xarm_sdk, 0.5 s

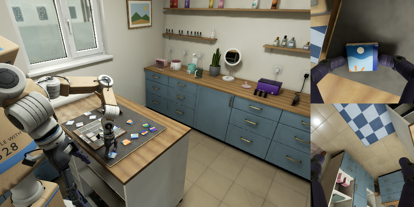R 439 -133 1249, 27 11 -96, -39 92 0, 126, tips 0 -74 146, 0 74 147. L 269 348 859, -1 0 -100, 6 100 0, 52, tips 0 34 133, 0 -34 134. Base. Camera 703 -439 1675, -18 86 -47, 98 20 0
right.set_servo_cartesian([439.3, -133.2, 1249.2, -180.0, 16.9, -156.9])
right.set_gripper_position(850)
right.move_thumb(0.0, -74.4, 146.1)
right.move_index(0.0, 73.7, 146.7)
left.set_servo_cartesian([269.4, 347.8, 859.4, 179.8, -0.4, 176.7])
left.set_gripper_position(351)
left.move_thumb(0.0, 34.2, 133.4)
left.move_index(0.0, -34.5, 133.8)
base.move(0.0, 0.0, 0.0)

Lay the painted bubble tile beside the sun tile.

right.set_servo_cartesian([439.1, -133.3, 1249.3, -180.0, 16.8, -156.9])
right.move_index(0.0, 73.6, 146.7)
left.set_servo_cartesian([269.5, 347.9, 859.6, 179.9, -0.3, 176.8])
left.set_gripper_position(274)
left.move_thumb(0.0, 29.8, 131.1)
left.move_index(0.0, -27.7, 130.9)
base.move(-0.1, 0.1, 0.0)
